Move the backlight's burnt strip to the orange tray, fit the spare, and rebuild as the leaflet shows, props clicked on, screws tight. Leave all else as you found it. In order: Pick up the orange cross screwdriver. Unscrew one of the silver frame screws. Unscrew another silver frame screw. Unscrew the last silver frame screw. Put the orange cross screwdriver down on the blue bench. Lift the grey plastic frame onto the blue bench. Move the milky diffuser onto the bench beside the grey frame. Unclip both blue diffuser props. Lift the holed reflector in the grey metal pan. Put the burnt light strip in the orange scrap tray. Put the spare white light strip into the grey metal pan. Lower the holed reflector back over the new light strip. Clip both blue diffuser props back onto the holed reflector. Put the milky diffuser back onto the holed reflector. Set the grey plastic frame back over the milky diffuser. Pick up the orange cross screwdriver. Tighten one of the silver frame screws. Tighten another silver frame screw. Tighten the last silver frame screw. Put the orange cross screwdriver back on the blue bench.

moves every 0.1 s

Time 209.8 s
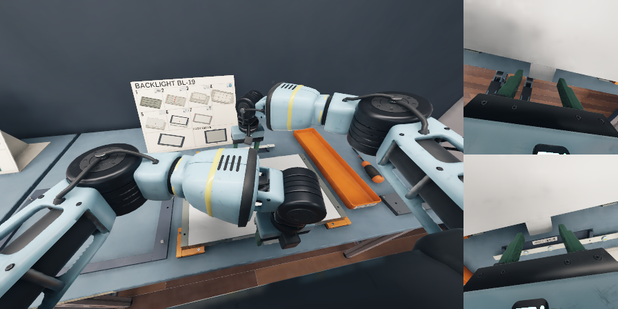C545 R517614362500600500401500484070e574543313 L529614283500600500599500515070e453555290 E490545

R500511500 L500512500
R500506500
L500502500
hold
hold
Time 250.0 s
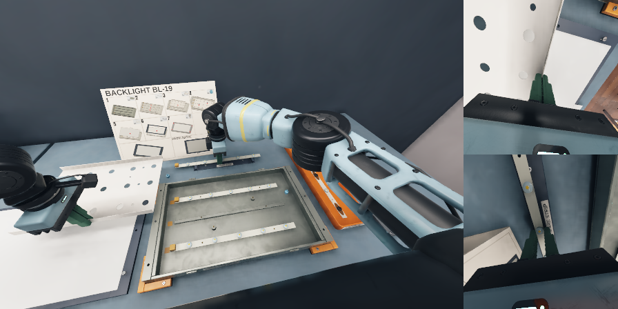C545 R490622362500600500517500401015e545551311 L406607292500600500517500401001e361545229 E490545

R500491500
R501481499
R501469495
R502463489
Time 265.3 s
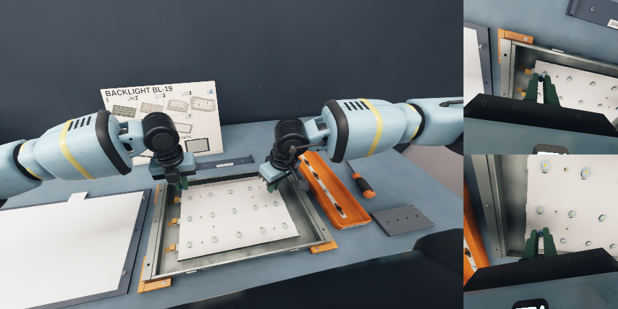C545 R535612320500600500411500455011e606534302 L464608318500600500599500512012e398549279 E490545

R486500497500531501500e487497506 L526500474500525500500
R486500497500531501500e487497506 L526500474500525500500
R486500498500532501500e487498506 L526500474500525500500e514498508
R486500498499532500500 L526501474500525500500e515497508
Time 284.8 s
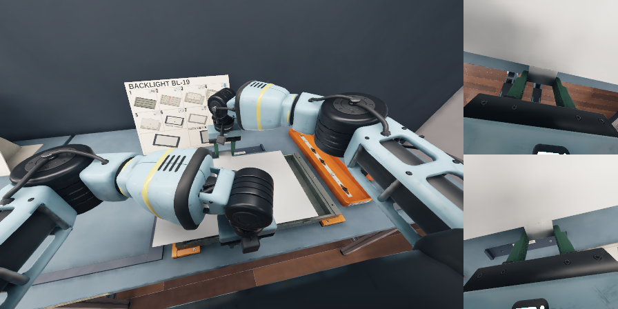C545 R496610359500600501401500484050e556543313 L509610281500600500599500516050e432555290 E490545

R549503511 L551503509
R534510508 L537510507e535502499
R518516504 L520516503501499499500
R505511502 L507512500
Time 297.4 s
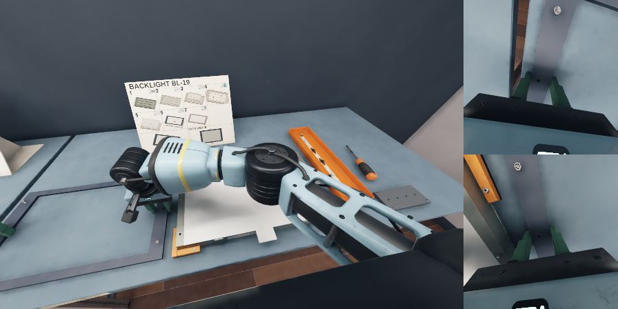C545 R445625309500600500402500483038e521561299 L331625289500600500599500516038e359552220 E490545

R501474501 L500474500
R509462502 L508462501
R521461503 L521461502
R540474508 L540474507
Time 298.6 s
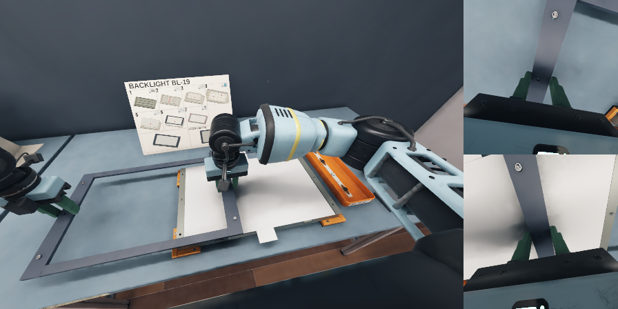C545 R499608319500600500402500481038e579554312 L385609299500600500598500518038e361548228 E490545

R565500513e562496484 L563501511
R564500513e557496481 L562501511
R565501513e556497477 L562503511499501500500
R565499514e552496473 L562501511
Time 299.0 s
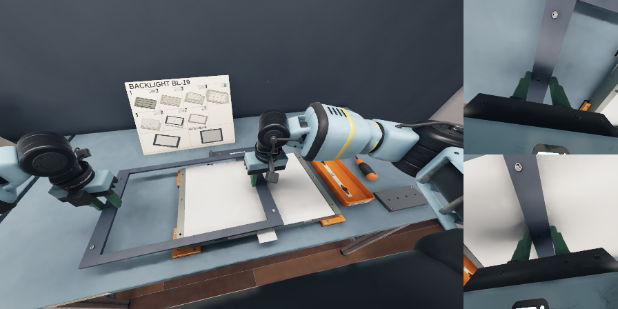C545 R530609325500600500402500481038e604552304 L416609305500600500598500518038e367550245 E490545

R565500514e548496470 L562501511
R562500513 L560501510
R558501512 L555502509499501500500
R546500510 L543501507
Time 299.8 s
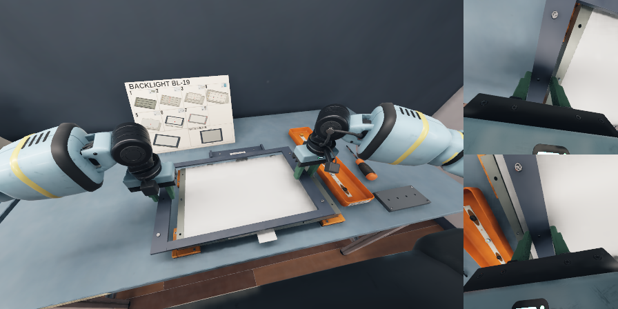C545 R564609331499600499402499481038e626551287 L450609311500600500598500518038e385552269 E490545

hold
R502500502
hold
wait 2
R512502502 L508502501
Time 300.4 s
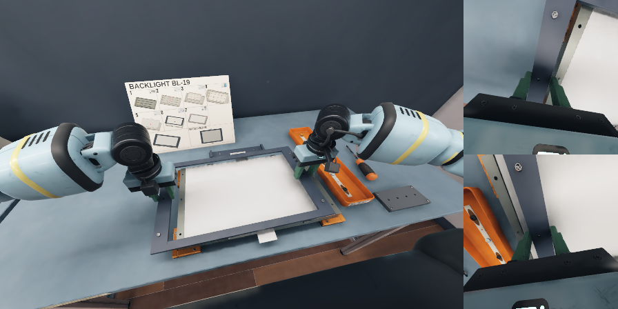C545 R564609331499600500402499481038e627551287 L450609311500600500598500518038e386552269 E490545

R522503504 L518504503
R528504505 L524504505500501500500
R527504505501502500500 L523505506500502501500
R519506503 L515507504
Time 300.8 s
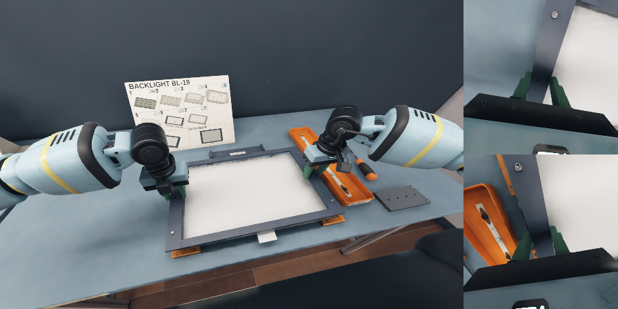C545 R573610333499600500402499482038e631551281 L460611313500600501599500517038e393553275 E490545

R510508502 L506510501
R504508501 L501509500500501500500
R503507502 L500510500
R503507502 L499513500
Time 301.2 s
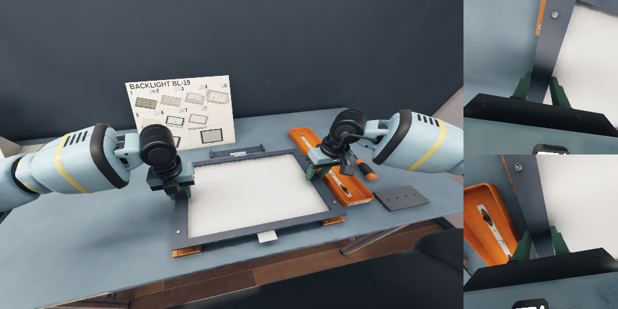C545 R576613333498600500402498482038e632552280 L462612314500600502599500517038e394554277 E490545

R503508502 L499514500
L499515500
hold
hold
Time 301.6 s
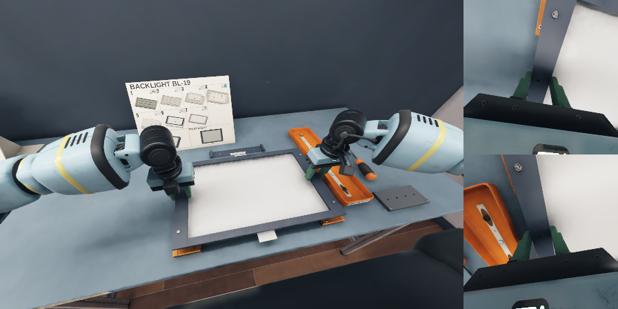C545 R576613333498600501402498482038e632552281 L462613315500600502599499517038e394554277 E490545

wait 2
R503507502 L500512500
R502505502 L500511500
R502503502 L500510500
R502502502
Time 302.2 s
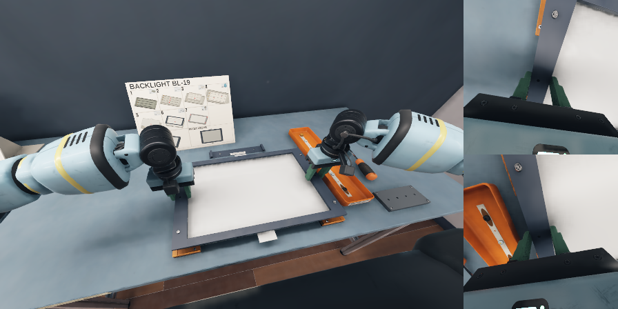C545 R576613333498600500402498482038e632552280 L462612314500600502599499517038e394554277 E490545

R502501502500501498500
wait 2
R502505502 L499513500
R502509502e498500502 L499517500
R502512502e498501502 L499520500
R502514502e498501503 L500522500
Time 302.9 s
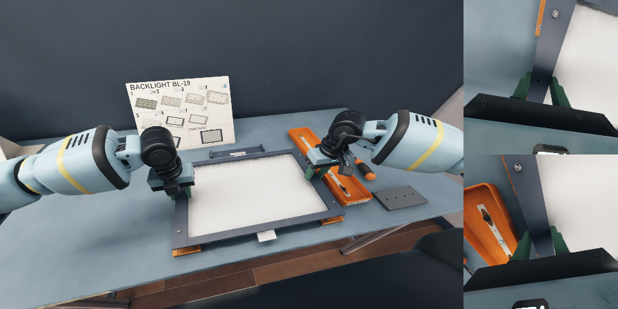C545 R575614334498600501402498482038e632552281 L462613315500600502599499517038e394555277 E490545

R502516502 L500522500
R502518502 L500522500
hold
hold
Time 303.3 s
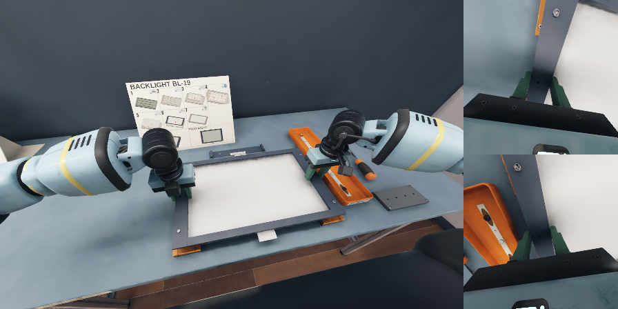C545 R576613334499600502402500482038e632551282 L462615315500600503599500517038e395556278 E490545

R502516502 L500517500
R502514502 L500515500
R502513502 L500513500
R502511502 L499512500
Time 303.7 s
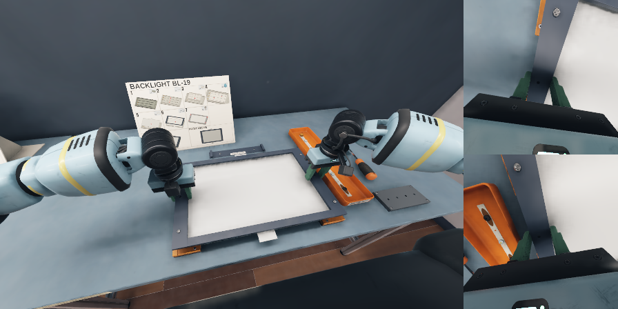C545 R576613334499600501402500482038e632551281 L462614315500600502599499517038e395556277 E490545

hold
R502510502 L499511500
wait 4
L499510500e501500500
R502509502
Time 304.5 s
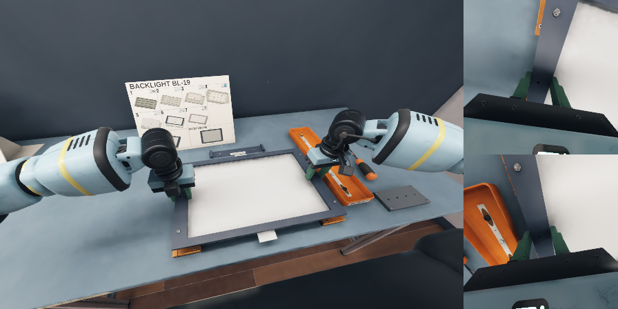C545 R576613333499600501402500482038e632551281 L462614314500600502599499517038e395555277 E490545

hold
hold
L499509500
R502508502
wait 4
L499508500
R502507501
hold
R502506502 L499507500
R502504502 L499504500
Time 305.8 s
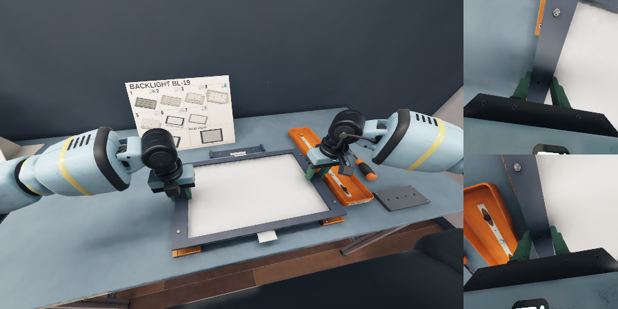C545 R576613333499600501402500482038e632551281 L462615314500600502599499517038e394555277 E490545

R502501501 L499502500
hold
hold
hold
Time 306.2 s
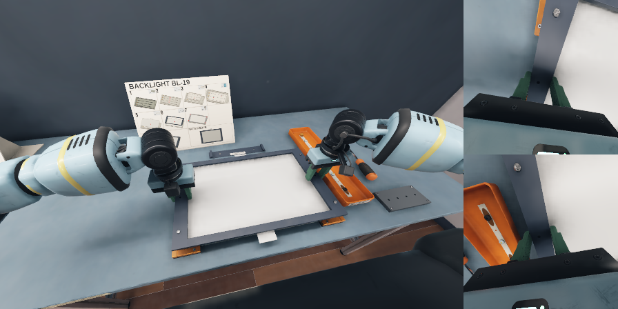C545 R576613333500600501402500482038e632551280 L462614314500600501599499517038e394555276 E490545

R501501501
hold
L499501500
R501501502 L499499499500500501500
R502501502501501500500 L500498499
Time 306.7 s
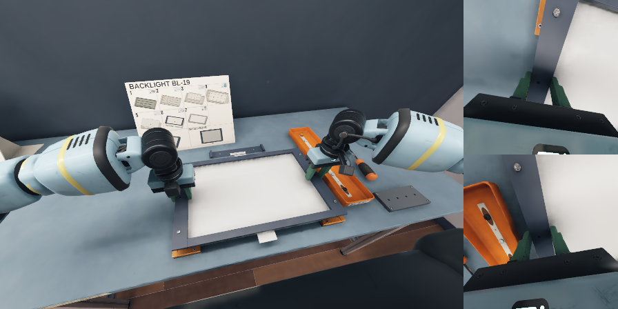C545 R576613333499600501402499482038e632551280 L462614314500600501598500517038e394555276 E490545

R502502502 L500500500
hold
R500502502500501499500 L497502500
R499501501
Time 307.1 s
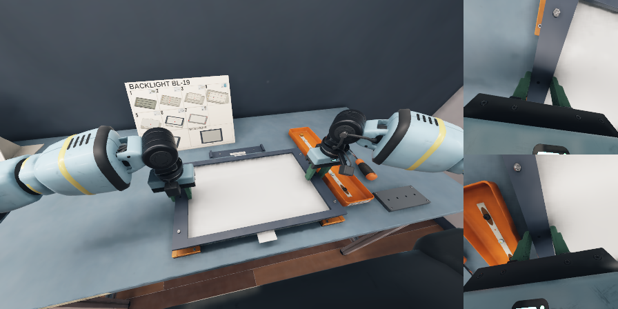C545 R576613333499600501402499482038e632551280 L462614314500600502598500517038e395554276 E490545

R500501500 L497502498
R501502499 L499501498
R503502499 L500501498
R503502500 L500502499
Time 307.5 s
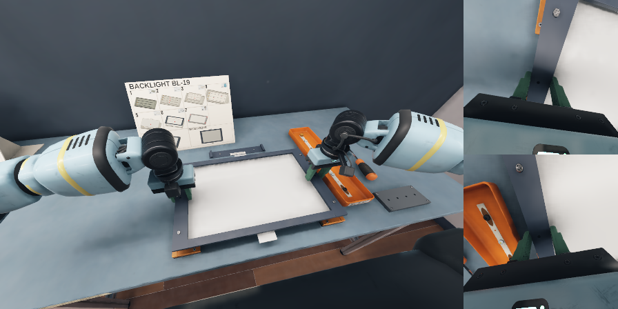C545 R576613333499600501402499482038e632551280 L462614313500600502598500517038e395554276 E490545

R502502502 L499503501
R500504502 L498504501
R500505502 L498505500
R501505501 L498505500
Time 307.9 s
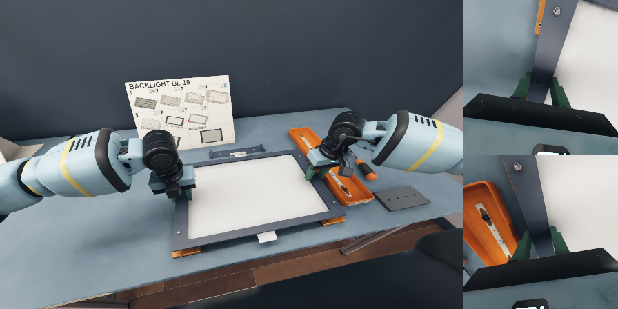C545 R576615333499600501402499482038e632551280 L462615314500600502598500517038e395555276 E490545

hold
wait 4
R500499500500500500500 L500500500500500500500
hold
hold
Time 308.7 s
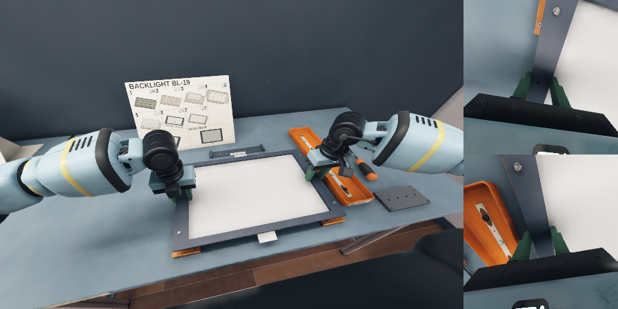C545 R576614333499600501402499482038e632551280 L462615313500600502598500517038e395555276 E490545

hold
R500501500500500500528 L500500500500500500534
hold
hold
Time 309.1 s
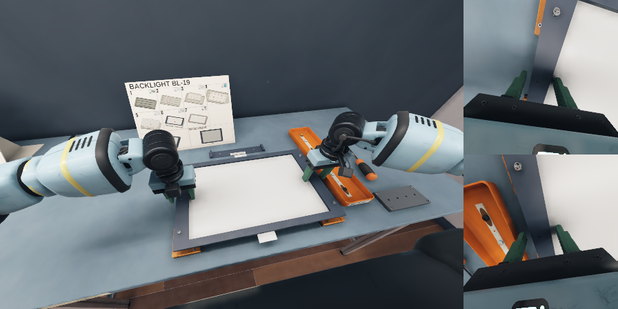C545 R576615333499600501402499482066e632551280 L462615314500600502598500517062e395555276 E490545

hold
L500501500
hold
hold
R499493500500501499500 L499494500
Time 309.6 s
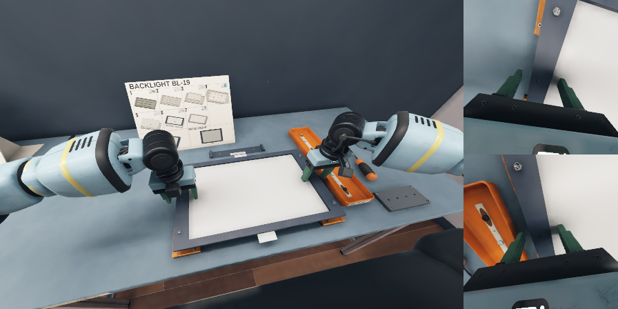C545 R576615333499600501402499482066e632551280 L462615314500600502598500517072e395555276 E490545

R498481501 L499484500500501500500
R484475500500505500500 L497470502500501496500
R462478498499510500500 L494459507501500489500
R446484497499512500500 L490452512503500481500
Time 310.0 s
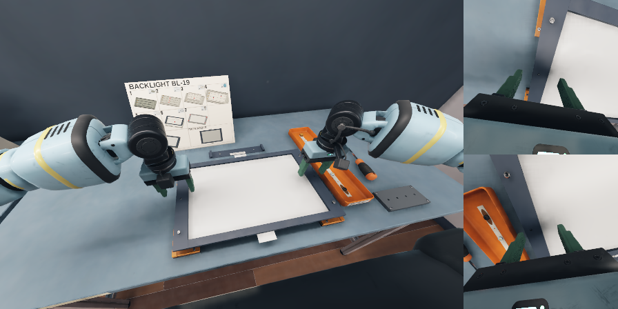C545 R568606333500600501401500490066e628550285 L461603315507600503598492517072e390551274 E490545

R442488497499513500500e467497533 L487451515504500475500e470493474
R451491496499512500500e469496528 L486449517504500473500e472496473
R465494497499509500500 L486447518504500472500e477500476
R480497499499505500500 L487449517504500473500e483503481
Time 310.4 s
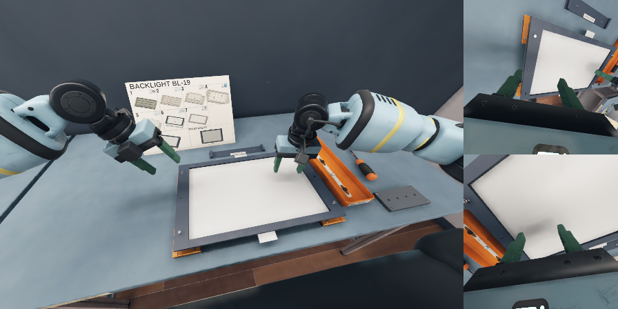C545 R547602332500600500400500507066e616549297 L455581322545589508588454515072e379549263 E490545

R492499500500502500500 L488452516504500475500e488505485
L490460513504500479500e493503491
R500501500500500501500 L493472509502501485500
L496485505501500492500
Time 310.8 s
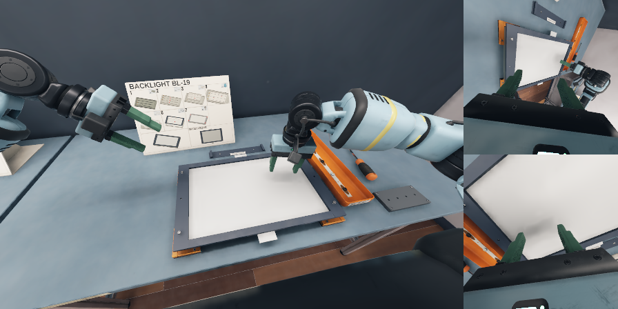C545 R545602332500600500400500509066e614549298 L451564328570571512570429512072e376551259 E490545

L499494502501500497500
L500499500500500499500
hold
hold
B500499500
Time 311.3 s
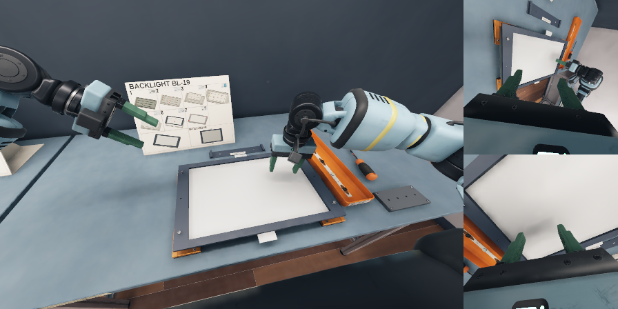C545 R545602332500600500400500509066e614549298 L450562329572568513567427512072e375551258 E490545

B500497500
B501493500
B501489500
B501486500
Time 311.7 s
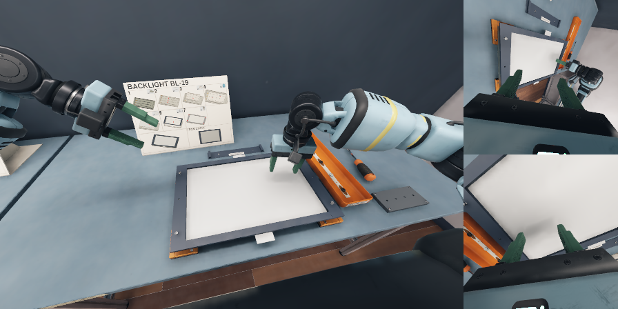C545 R545602332500600500400500509066e615549298 L450562329572568513567427512072e376551259 E490545

B502483500
B502480500
B502477500
R501500500 B502475501
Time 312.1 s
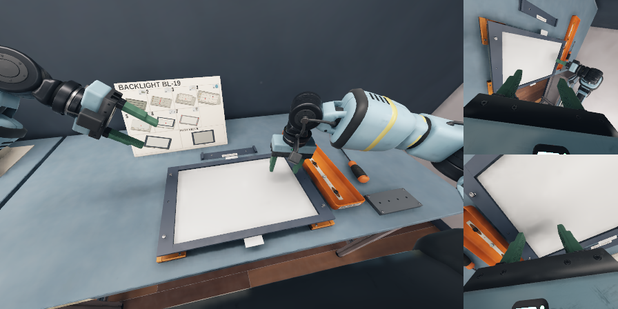C545 R545602332500600500400500509066e614549298 L450562328572568513567427512072e376551259 E490545

B503472501
B503470500
B503468500
B503466500
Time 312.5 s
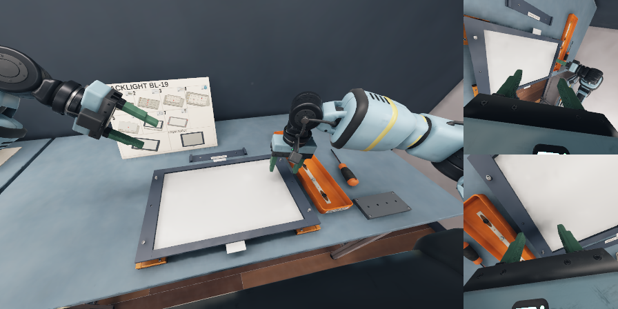C545 R545602332500600500400500509066e614549298 L450562328572568513567427512072e376551258 E490545

B504464501
B504463501
B504462500
B504461500
